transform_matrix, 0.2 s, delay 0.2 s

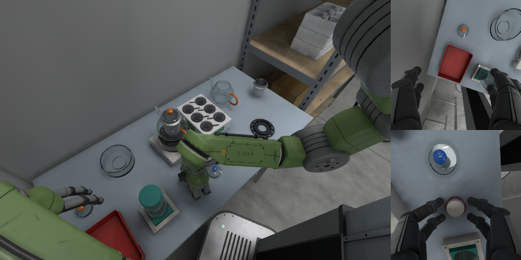R 318 -95 29, 0 0 -100, -76 65 0, 44, tips 19 -31 147, 18 30 147, -18 30 147, -18 -30 147. L 504 160 236, 0 0 -100, -13 -99 0, 126, tips 18 74 147, 18 -74 147, -18 -74 147, -18 74 147. Base. Camera 234 121 675, 21 -54 -81, -93 -38 1
right matrix: -0.654 -0.756 0.003 0.318 -0.756 0.654 0.001 -0.095 -0.003 -0.002 -1.000 0.029; gripper: 0.044; thumb: 0.019 -0.031 0.147; index: 0.018 0.030 0.147; middle: -0.018 0.030 0.147; ring: -0.018 -0.030 0.147
left matrix: 0.991 -0.134 0.001 0.504 -0.134 -0.991 -0.001 0.160 0.001 0.001 -1.000 0.236; gripper: 0.126; thumb: 0.018 0.074 0.147; index: 0.018 -0.074 0.147; middle: -0.018 -0.074 0.147; ring: -0.018 0.074 0.147
base: 0.000 0.000 0.000

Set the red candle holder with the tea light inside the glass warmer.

right matrix: -0.654 -0.756 0.003 0.318 -0.756 0.654 0.001 -0.095 -0.003 -0.002 -1.000 0.024; gripper: 0.046; index: 0.018 0.031 0.147; middle: -0.018 0.032 0.147; ring: -0.018 -0.031 0.146
left matrix: 0.991 -0.134 0.002 0.504 -0.134 -0.991 -0.001 0.160 0.003 0.000 -1.000 0.236
